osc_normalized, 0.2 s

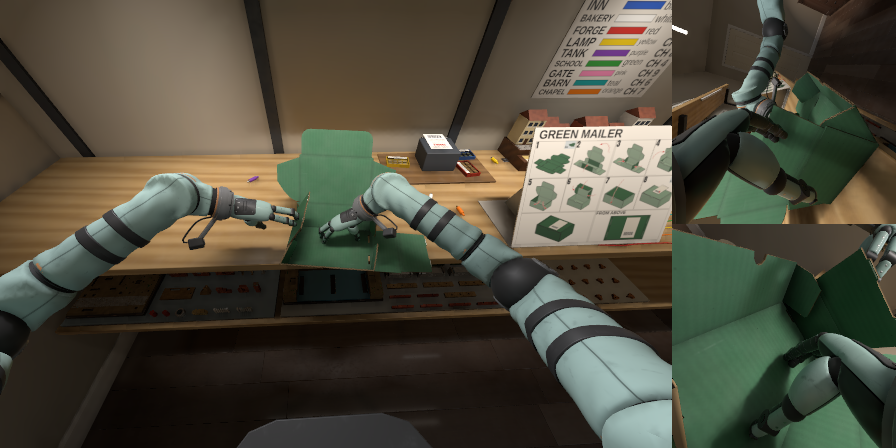R 559 -41 863, 14 2 -99, -1 100 2, 77, tips 10 -7 104, 16 84 105, 3 82 105. L 532 109 961, 40 -31 -86, 12 95 -29, 69, tips 12 0 105, 17 -78 106, 3 -85 105. Base. Head -3 39. Camera 145 -3 1362, 69 -4 -73, -5 -100 1

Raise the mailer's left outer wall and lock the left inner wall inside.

[0.000, 0.000, 0.000, 0.000, 0.000, 0.000, -0.93, 0.000, 0.000, 0.000, 0.000, 0.000, 0.000, 0.000, 0.000, 0.000, 0.062, -0.050, -0.028, -0.053, 0.189, -0.051, -0.06, 0.001, -0.093, -0.014, -0.001, 0.056, -0.004, 0.000, 0.037, -0.006, 0.000, 0.000, 0.000, 0.000, 0.000]
